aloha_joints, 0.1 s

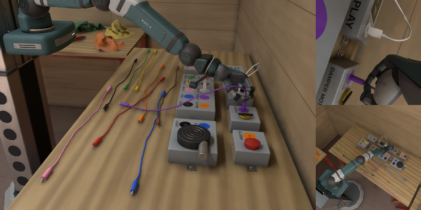R joints 19 77 46 -12 -72, 869 -301 84, 46 -76 -46, 86 51 1, 0, tips 17 36 106, 19 50 107, 7 44 63. Torso joints 681. Base. Camera 689 -1125 481, -11 88 -46, 99 12 0
[0.325, 1.341, 0.809, -0.203, -1.258, 0.00, 0.017, 0.036, 0.106, 0.019, 0.050, 0.107, 0.007, 0.044, 0.063, 0.681, 0.000, 0.000, 0.000]

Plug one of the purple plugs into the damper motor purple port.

[0.327, 1.338, 0.815, -0.196, -1.261, 0.00, 0.019, 0.049, 0.099, 0.022, 0.036, 0.098, 0.007, 0.045, 0.062, 0.681, 0.000, 0.000, 0.000]
